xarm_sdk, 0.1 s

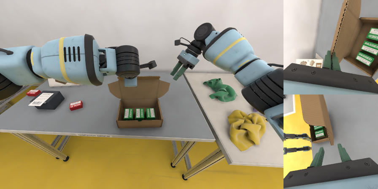R 657 -175 241, -10 46 -88, 99 2 -10, 45. L 615 46 254, 72 2 -69, -69 -2 -72, 2. Base. Head 0 42. Camera 197 0 518, 74 0 -67, 0 -100 0
right.set_servo_cartesian([656.9, -174.7, 241.3, -173.5, -27.6, 88.2])
right.set_gripper_position(345)
left.set_servo_cartesian([615.5, 45.6, 253.6, -133.8, 0.0, -88.2])
left.set_gripper_position(18)
base.move(0.0, 0.0, 0.0)
head.move(-0.1, 41.9)

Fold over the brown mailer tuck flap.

right.set_servo_cartesian([657.3, -175.0, 240.7, -173.5, -27.6, 88.2])
left.set_servo_cartesian([607.3, 44.6, 240.5, -115.8, 0.5, -88.6])
left.set_gripper_position(0)
